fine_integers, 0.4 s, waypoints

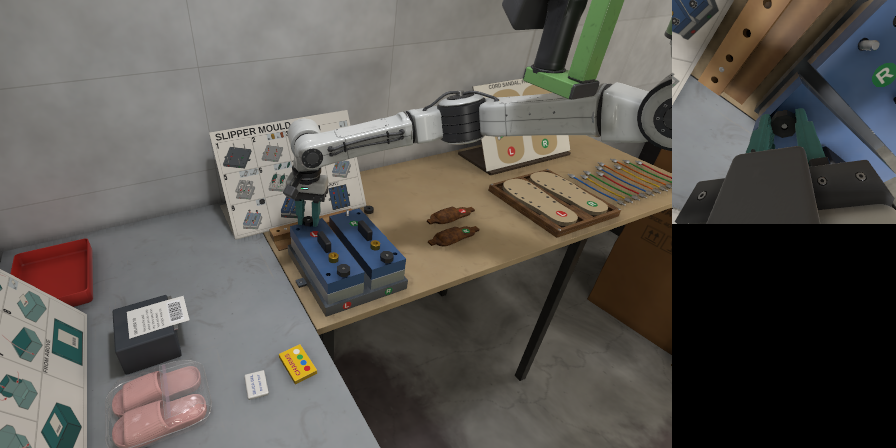R 802 472 83, 0 0 -100, -56 -83 0, 29. Base. Camera -56 762 717, 75 -32 -58, -39 -92 1
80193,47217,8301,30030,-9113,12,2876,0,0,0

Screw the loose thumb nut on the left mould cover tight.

80120,47225,8268,24388,-19744,-14,4377,-5,-2,0
